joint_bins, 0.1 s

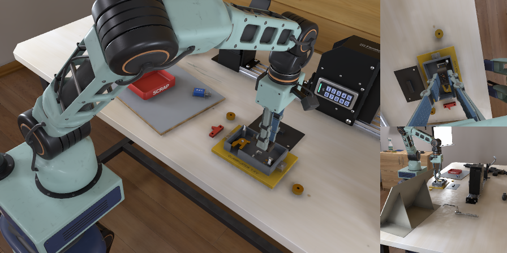R joints 89 37 69 101 -37 69 -99, 398 -297 97, 0 0 -100, -100 0 0, 23. Torso joints 382. Base. Camera -205 -543 697, 57 46 -68, 65 -76 4

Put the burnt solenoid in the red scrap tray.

128 125 131 128 133 130 128 0 128 128 128 128
